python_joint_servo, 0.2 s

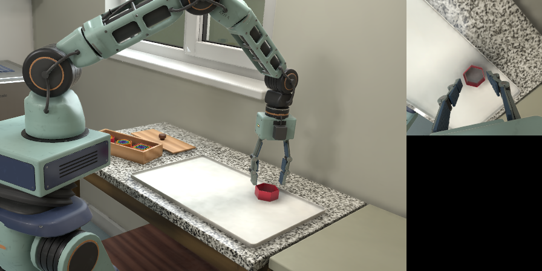R joints 60 53 25 85 -27 48 -63, 442 -389 65, 0 1 -100, 61 -79 -1, 71. Torso joints 371. Base. Camera -702 -750 557, 85 43 -31, 47 -88 6
arm.servo_j([1.046, 0.927, 0.437, 1.487, -0.464, 0.840, -1.107])
arm.gripper.move(0.071)
torso.move(0.371)
base.move(0.000, 0.000, 0.000)

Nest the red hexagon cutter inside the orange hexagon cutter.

arm.servo_j([1.049, 0.934, 0.443, 1.489, -0.477, 0.834, -1.098])
